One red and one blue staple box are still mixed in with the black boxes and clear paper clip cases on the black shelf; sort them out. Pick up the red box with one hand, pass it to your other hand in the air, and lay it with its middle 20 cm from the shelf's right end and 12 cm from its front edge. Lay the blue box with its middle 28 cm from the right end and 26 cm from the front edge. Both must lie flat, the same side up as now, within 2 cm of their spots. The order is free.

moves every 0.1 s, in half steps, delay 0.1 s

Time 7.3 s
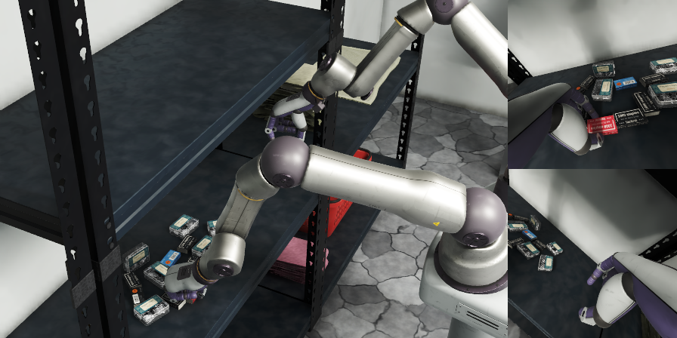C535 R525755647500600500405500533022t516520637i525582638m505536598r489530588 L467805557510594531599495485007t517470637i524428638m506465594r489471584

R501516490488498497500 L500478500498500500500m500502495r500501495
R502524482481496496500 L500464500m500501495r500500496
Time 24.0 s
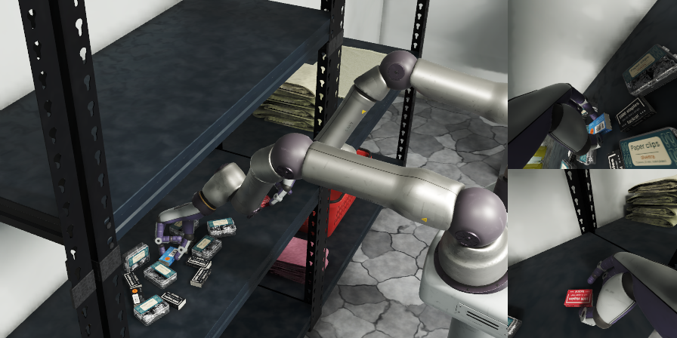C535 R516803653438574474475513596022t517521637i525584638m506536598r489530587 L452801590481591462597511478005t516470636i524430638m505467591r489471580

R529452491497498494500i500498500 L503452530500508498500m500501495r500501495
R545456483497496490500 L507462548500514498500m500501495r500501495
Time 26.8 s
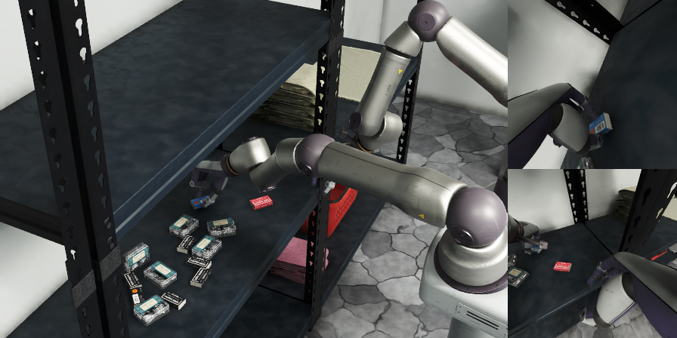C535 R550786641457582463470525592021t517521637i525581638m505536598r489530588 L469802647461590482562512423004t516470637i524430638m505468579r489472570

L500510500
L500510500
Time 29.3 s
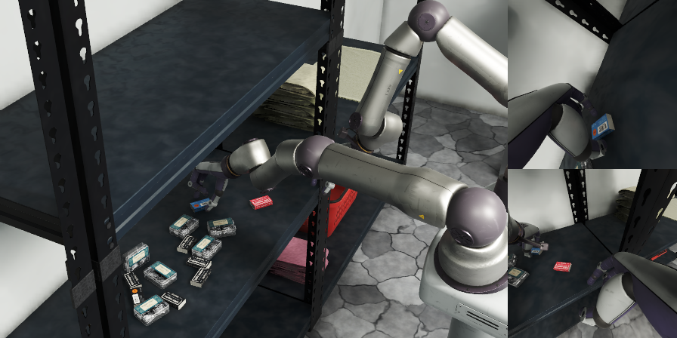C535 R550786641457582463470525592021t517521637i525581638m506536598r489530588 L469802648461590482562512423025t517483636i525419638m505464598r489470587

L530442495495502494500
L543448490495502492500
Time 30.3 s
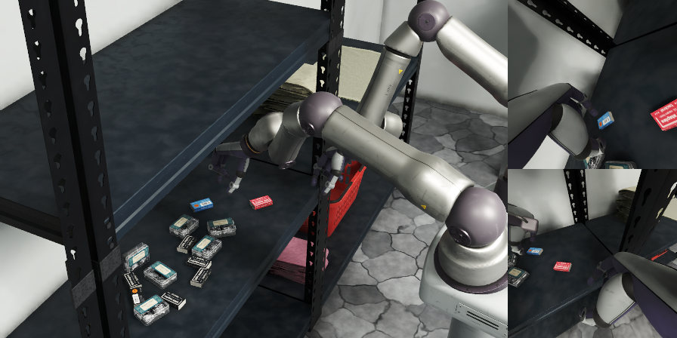C535 R550786641457582463470525592021t517521637i525581638m506536598r489530588 L485786643468592478561503421021t516479636i525419638m505464598r489469588

hold
hold
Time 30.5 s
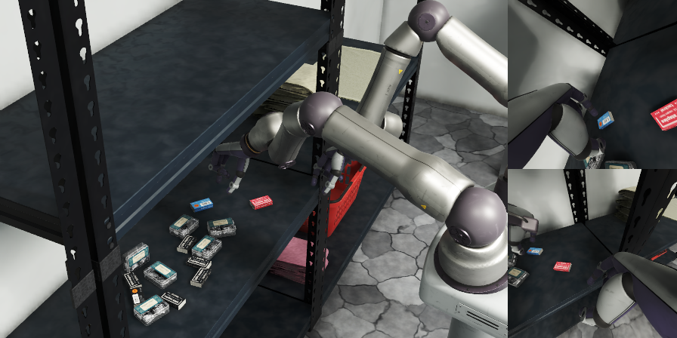C535 R550786641457582463470525592021t517521637i525581638m505536598r489530588 L485786643468592478561502421021t516479636i525419638m505464598r489469588

hold
hold
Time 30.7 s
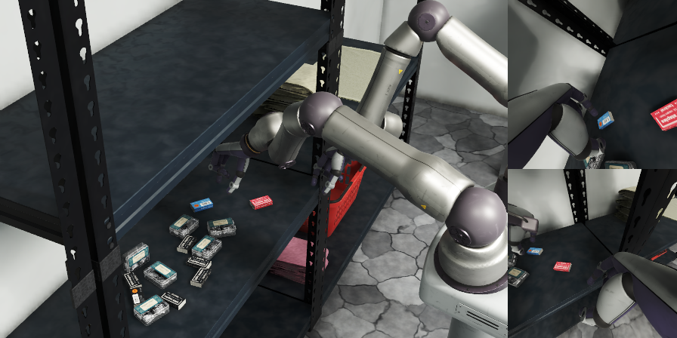C535 R550786641457582463470525592021t517521637i525581638m505536598r489530588 L485786643468592478561502421021t516479636i525419638m506464598r489469588

hold
hold
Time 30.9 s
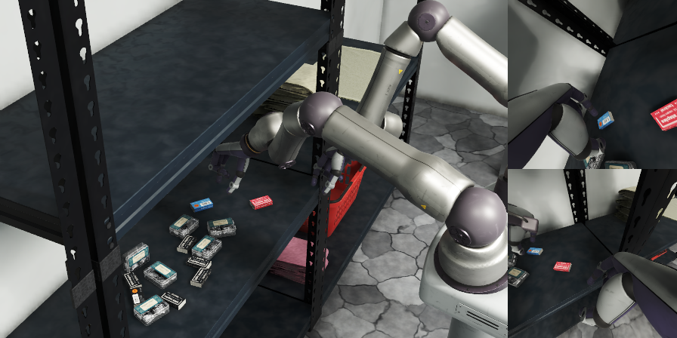C535 R550786641457582463470525592021t517521637i525581638m505536598r489530588 L485786643468592478561502421021t516479636i525419638m506464598r489469588

hold
hold
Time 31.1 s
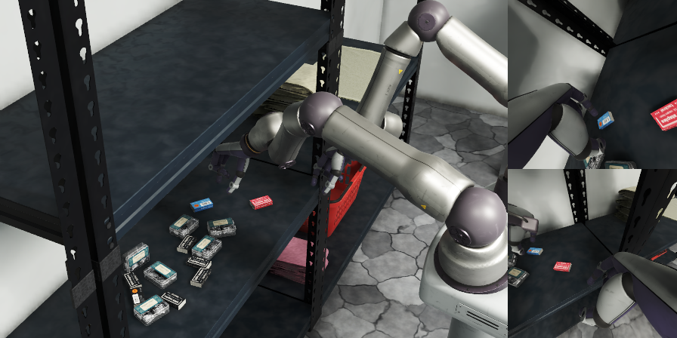C535 R550786641457582463470525592021t517521637i525581638m506536598r489530588 L485786643468592478561502421021t516479636i525419638m505464598r489469588

done
